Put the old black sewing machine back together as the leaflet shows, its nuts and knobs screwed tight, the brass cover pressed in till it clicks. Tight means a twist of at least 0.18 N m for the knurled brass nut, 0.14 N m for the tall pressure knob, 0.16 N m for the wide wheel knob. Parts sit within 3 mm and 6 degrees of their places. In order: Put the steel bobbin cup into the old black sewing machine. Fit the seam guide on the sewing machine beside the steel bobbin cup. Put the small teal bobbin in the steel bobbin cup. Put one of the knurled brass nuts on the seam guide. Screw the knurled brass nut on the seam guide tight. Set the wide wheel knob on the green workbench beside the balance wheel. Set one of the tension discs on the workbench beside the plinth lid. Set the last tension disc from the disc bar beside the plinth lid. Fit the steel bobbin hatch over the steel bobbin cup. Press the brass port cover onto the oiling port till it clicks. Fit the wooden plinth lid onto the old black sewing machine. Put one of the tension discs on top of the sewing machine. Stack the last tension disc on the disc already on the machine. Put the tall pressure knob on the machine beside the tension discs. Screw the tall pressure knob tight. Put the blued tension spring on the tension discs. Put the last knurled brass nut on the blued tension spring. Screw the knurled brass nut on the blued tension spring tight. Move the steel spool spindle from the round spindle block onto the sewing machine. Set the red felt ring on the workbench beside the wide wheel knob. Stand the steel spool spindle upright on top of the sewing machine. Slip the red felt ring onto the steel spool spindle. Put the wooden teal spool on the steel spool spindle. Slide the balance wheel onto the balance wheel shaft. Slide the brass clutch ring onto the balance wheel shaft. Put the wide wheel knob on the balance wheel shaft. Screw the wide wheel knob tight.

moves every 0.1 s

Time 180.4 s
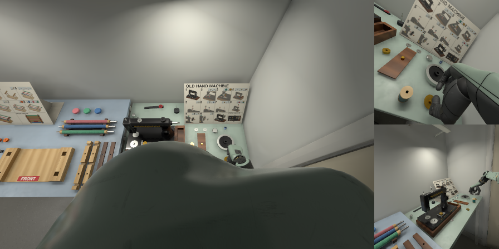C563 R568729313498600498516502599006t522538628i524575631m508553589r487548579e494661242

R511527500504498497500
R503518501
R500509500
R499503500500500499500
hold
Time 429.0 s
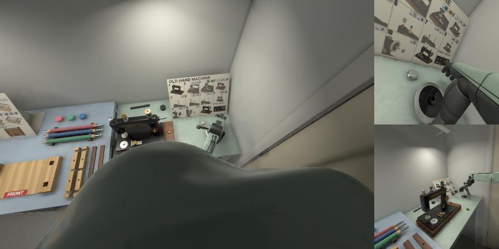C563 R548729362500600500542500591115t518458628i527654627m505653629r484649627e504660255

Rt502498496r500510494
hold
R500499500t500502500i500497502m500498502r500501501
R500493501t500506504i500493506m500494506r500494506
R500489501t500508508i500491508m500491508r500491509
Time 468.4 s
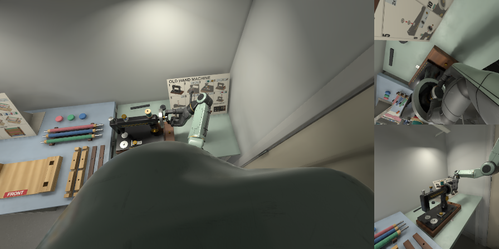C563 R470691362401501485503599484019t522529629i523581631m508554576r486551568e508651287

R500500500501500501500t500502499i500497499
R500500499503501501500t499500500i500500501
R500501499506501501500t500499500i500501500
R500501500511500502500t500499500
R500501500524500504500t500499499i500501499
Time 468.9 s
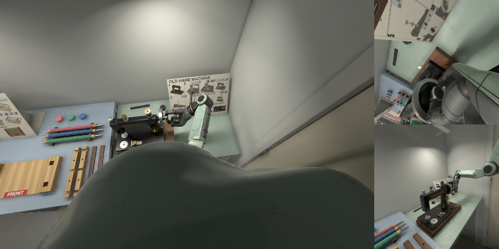C563 R470691361401501485502600493021t523528629i523583631m508554576r486551568e508653284

R500501500537500506500t499498500i500502500
R500501500541500506500t498495500i499506500m500500501r500499501
R500500500539501506500t498495500i499505500m500499506r500498506
R500500501537501506500t499497499m500498509r500497508
R500500502535501506500t501501500m500498509r500498508
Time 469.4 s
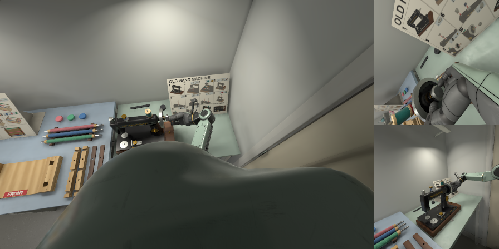C563 R470692362401500484491581559029t521522629i522588631m508553582r486549573e506658268

R500500501533501505500t501502500m500500507r500499505
R501501501532501505500r500500503
R501500501531501505500r500500502
R500500501529501504500m500500501
R500500501528501504500
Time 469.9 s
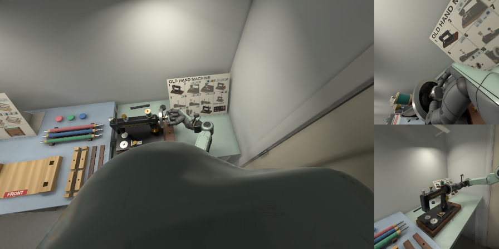C563 R470692362401501484486532594027t522524629i522589631m508553589r486548579e505659264

R500500501528501505500m500500501
R500500501528500504500
R500500501524500503500
R500500500519500503500
R500500500515500502500
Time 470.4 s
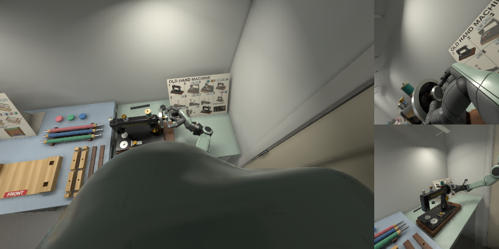C563 R470692362401500485485488598027t522524629i522589631m508553590r486548579e508657272

R500500500513500502500
R499500500513500502500
R499500500514499502500
R500500501514499502500
R500500501513500502500
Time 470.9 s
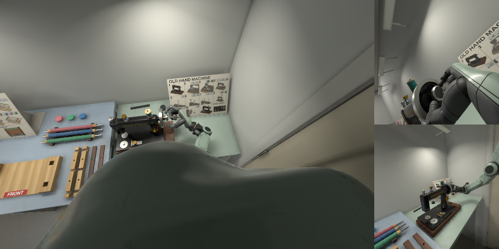C563 R470692363401500485487459590027t522524629i522589631m508553590r486548579e511652284

R500500500510500501500
R500499500505499500500
hold
hold
R500500500500500500500
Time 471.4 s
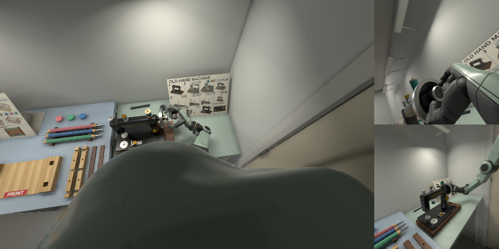C563 R470692363401500485487450586027t522524629i522589631m508553590r486548579e513649291

hold
hold
Rt500503500i500497500
R500500500499501500500t500505500i500495500
R501500500497501500500t500505500i501495500
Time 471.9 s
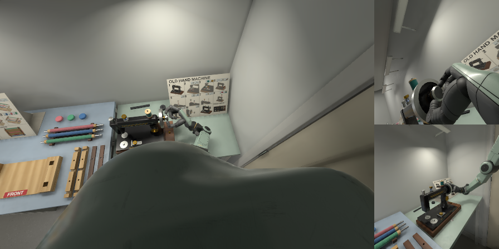C563 R470692363401500486487451586024t522526629i522586631m508553590r486548579e513649290

R500501499496500500500t500499500i501495500
R500501500495500499500i500499500
R500500500492500499500t500501499i500498499m500500499
R500500499486500498500t500504499i500496498m500500496r500501497
R500500499482500497500t501506499i501494498r500500496
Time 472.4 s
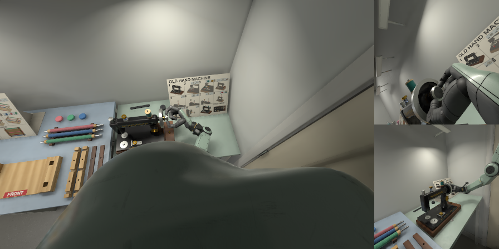C563 R470692363401500485486468594021t522528629i523582630m508553587r486549577e510654280

R500500498481501497500t501504499i501496499m500500496
R500500499480501498500t501504499i501496499m500500496r500500497
R501500499480501498500m500500496r500500497
R501500499478500497500t501505499i500493498m500500496r500500497
R500500499475500496500i501493498m500500496r500501497
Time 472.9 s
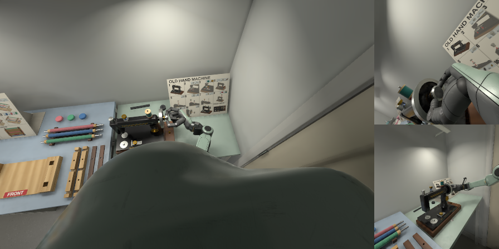C563 R470692362401500485485509599019t522529629i523582630m508553581r487548572e507658267

R500500499472500496500m500500496r500501497
R500500499471501496500
R500500500471501496500t501505498m500501497r500501497
R500499500471500496500
R500499500470500496500
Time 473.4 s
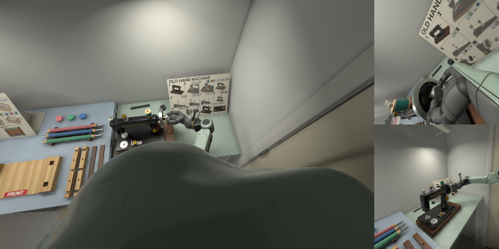C563 R470692362401500486489560579019t522529629i523582630m508554576r486550568e505659263

R500499500469500496500r500502499
R500499500466499496500
R500499500464499495500
R500499500463499495500
R500499501459499495500
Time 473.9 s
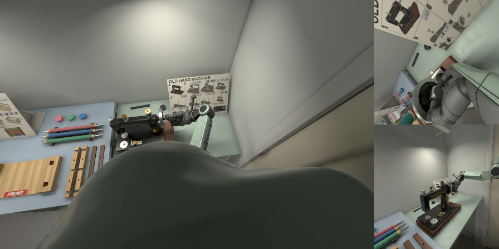C563 R470691362401500487497597524019t522529629i523582630m508554576r486552567e507657273

R500499501455499494500
R500500501466499495500
R500500501485499498500
hold
hold
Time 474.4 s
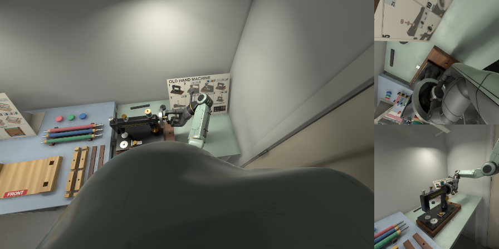C563 R470691362401501487503599485019t522529629i523582631m508554576r486552567e508652286

R500500500500500500500
hold
hold
hold
R500500500500500500500
hold
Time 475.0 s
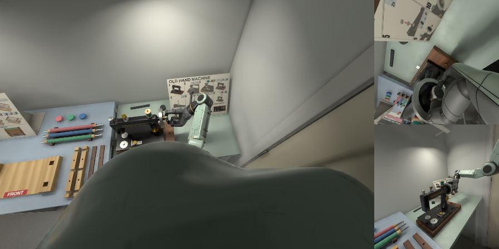C563 R470691361401502487504599485019t522529629i523582631m508554576r486552567e508652286

hold
hold
R500501500501499501500i500495498
R501501501502499502500t501502499i500497499
R501501501505499502500t499500500i501500500
R500501501510500502500t500499500i501500500
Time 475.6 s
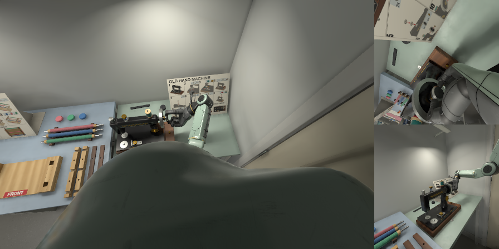C563 R470691362401500485501600491021t522529629i523583631m508554576r486552567e508652285

R500501500523500503500i500501500
R500502500536500505500t500499500
R500501500541500506500t500498499i500502499
R500501499539501506500t499495500i499505499m500499502r500499502
R499501500536501505500t499495500m500499507r500498506
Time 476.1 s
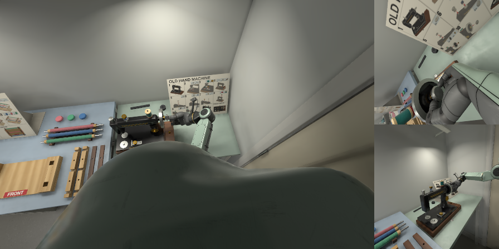C563 R470692362401500485492584554027t522524629i523587630m508553577r486551569e506658270

R500501501534501505500t499498500m500498509r500499506
R500501501532501505500t500501499m500499508r500499507
R500501500530501505500m500500506r500499506
R500500500529500504500m500501504r500498505
R500500500529500504500m500501503
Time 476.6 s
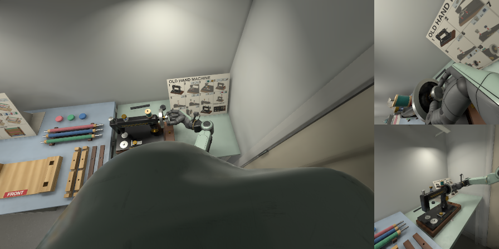C563 R470692362401501485486538591027t522524628i522589630m508552588r487549579e505659263

R500500501528501505500
R500501501528501504500
R500500501528500504500
R500499501525500504500
R500500500519500502500
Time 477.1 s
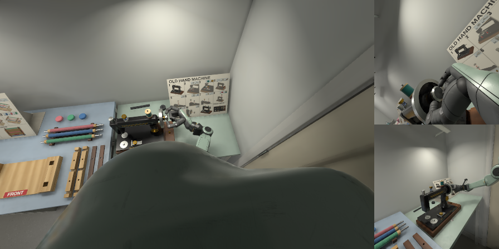C563 R470692363401500486486488598028t522524628i522589630m508553589r486548579e507657270

R499501500515500501500
R499500500514500502500
R500500500513500502500
R500500500513499502500
R500500500513499502500
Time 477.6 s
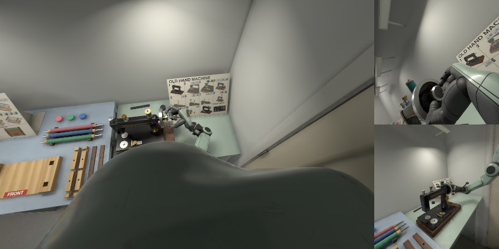C563 R470692363401500486487462592028t522524628i522589630m508553589r486548579e510654280

R500500501513499502500
R500499501512500501500
hold
hold
R499500499500499500500
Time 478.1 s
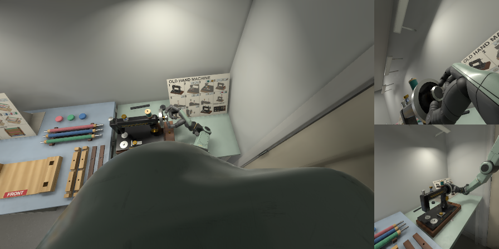C563 R470692363401500486488450586028t522524628i522589630m508553589r486548579e513650290

hold
R500500500
Rt500503500i500498500
R501500500499500500500t500505500i500495500
hold
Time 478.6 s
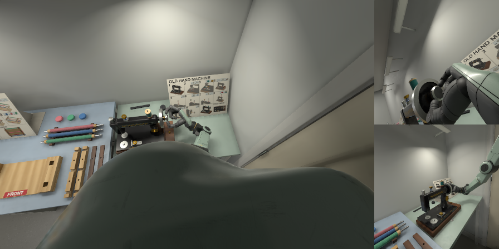C563 R470692363401500485487451586023t522527628i522585630m508553589r486548579e513649290

R500500500498500499500t500504500i500495500
R500500500496500499500t500498500i500495500
R500500500493500499500t500498500i500500501
R500500500490500499500t501501499i500499499m500500499r500500499
R500501499485500498500t501505499i500497498m500500496r500500497
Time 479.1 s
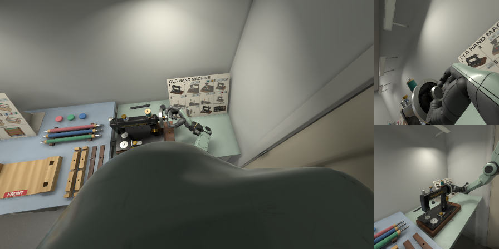C563 R470692363401500485486463592022t522527628i523583630m508553589r486548579e511653283

R500500499481501498500t501504499r500500496
R500500499480501497500t500502500i500498499m500500496r500500496
R500500499480501497500t500501500m500500496r500500497
R500500500480501498500m500500496r500500497
R500500500478500497500t501501499i501497499m500500496r500501497
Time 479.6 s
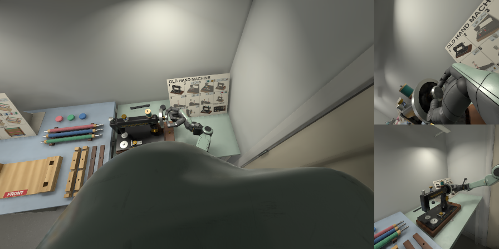C563 R470692362401500486486502599021t522528629i523583630m508553582r487548573e507658269

R500500499474500496500t501502499i501496499m500500496r500501497
R500500499472501496500m500500496r500501497
R500500500471500496500t500503499i500495499
R500499500471500496500m500501498r500501498
R500500500470500496500
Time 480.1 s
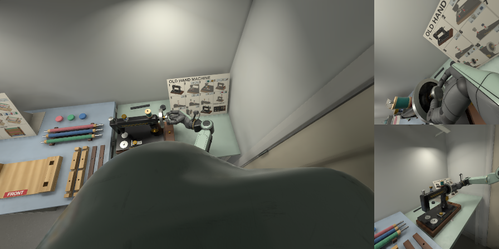C563 R470692362401500486488554584020t522529628i523583630m508554577r486550569e505659263

R500500500469500496500i501495498m500501499r500502499
R500500500468500496500
R500500500466500496500
R500499500464499495500
R500499500461499495500
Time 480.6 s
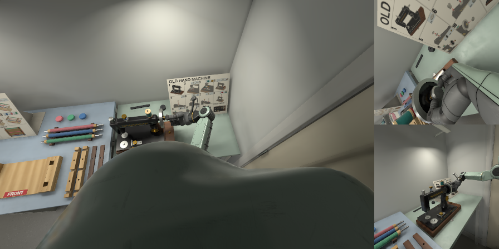C563 R470691362401500487495594534020t522529629i523582630m508554576r486552568e506657271

R500499500458499494500
R500499500457499494500
R500500500471499496500
hold
R500500500
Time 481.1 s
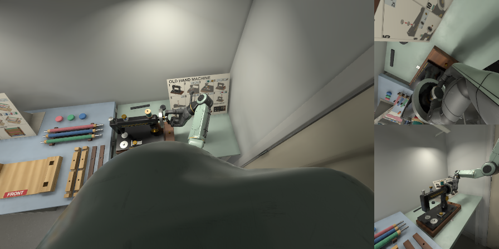C563 R470691361401501487503599485020t522529629i523582630m508554576r486552568e508652286

hold
R500500500500499501500i500497499r500500499
Rt500501500i500499500r500500499
R500501500502500501500t500499500i500501500r500500501
R500501500505500501500r500500501
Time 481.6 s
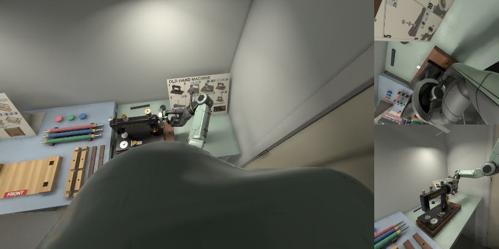C563 R470691362401500486502599487022t522528629i523583630m508554576r486552568e508652286

R500500500509500501500t500499500
R499501500522499503500t500499500i500501500
R499502500536499506500t500497500i500503500
R500501500540500506500t499496500i499504500
R500500499539501506500t499496499i500502500
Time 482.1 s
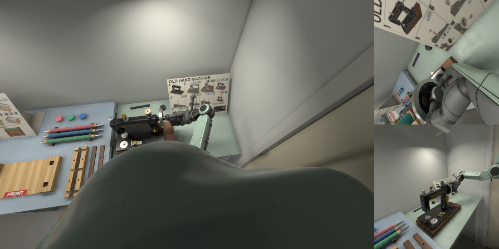C563 R470691362401501485494591540028t521524629i522587630m508554576r486552568e507657274

R500500500537501506500t500499500i500501500m500499503r500499502
R500501501534501505500i500501500m500499507r500498506
R500501501532501505500t501502500m500500507r500497508
R500501500530501505500m500500507r500498507
R500500501529501505500m500499506r500499505
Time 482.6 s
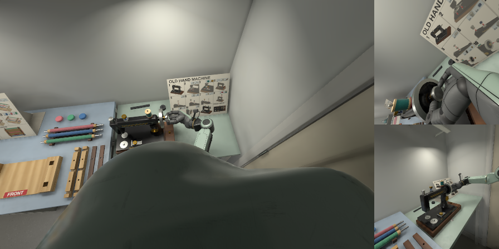C563 R470692362401500485488554583027t522524629i522588630m508553584r487549576e505659263

R500500500529500504500m500499505
R500500500528500504500r500500502
R500501501527500504500
R500501501528500504500
R500500501526501504500
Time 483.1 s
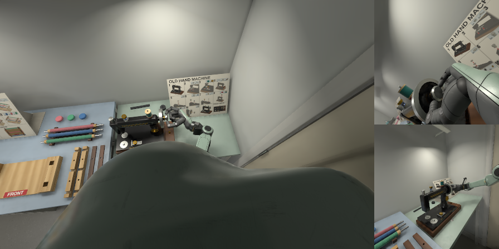C563 R470692362401500486486497599027t522524629i522588630m508552589r487548580e507658268

R500500500520501503500
R500500500515500502500
R499499500514499502500
R499499500513499502500
R500500501513500501500
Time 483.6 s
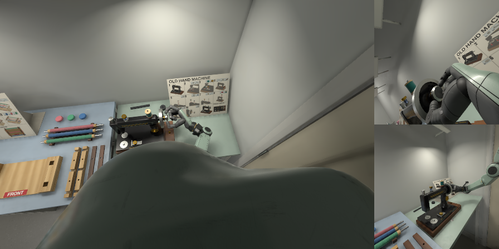C563 R470692363401500486487468594027t522524629i522588630m508552589r487548580e509655277

R500501501513500501500
R500500500513499502500
R500499500512499502500
R500499500507500501500
R500500500
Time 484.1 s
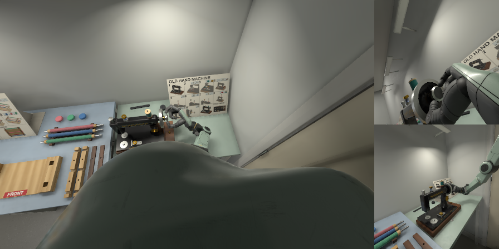C563 R470692363401500486488450586027t522524629i522588630m508552589r487548580e513649290

hold
hold
R500499500499499499500t500503500i500498500
R500499501498499499500t500505500i500495500
R499500500498500500500t500505500
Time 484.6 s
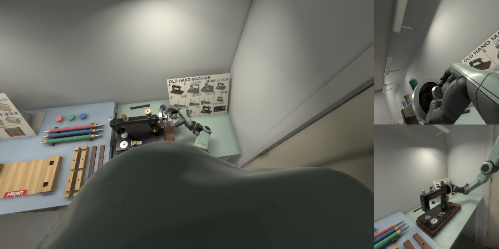C563 R470691363401501485487451586023t522527629i522586630m508552589r487548580e513650289

R499500499497500500500t500499500i501495500
R500500500495500499500i500499500
R500500500491500498500t500501499i500498499r500500499
R500501499486500498500t500505499i500497499m500500497r500500497
R500500499482501498500t501506499i501495498m500500496r500500496
